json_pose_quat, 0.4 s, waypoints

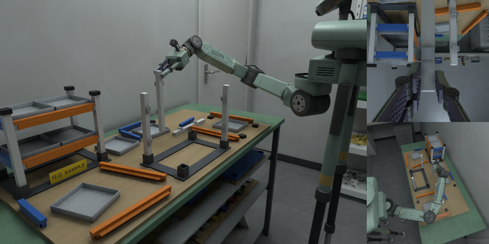R 729 313 314, 0 91 -42, -100 0 0, 19. Base. Camera 11 1120 461, 57 -76 -31, -80 -60 -1
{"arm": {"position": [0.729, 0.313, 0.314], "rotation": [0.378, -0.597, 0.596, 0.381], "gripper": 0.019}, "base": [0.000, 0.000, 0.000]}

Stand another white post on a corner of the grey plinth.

{"arm": {"position": [0.729, 0.313, 0.315], "rotation": [0.379, -0.597, 0.596, 0.381], "gripper": 0.010}, "base": [-0.091, 0.062, -0.003]}
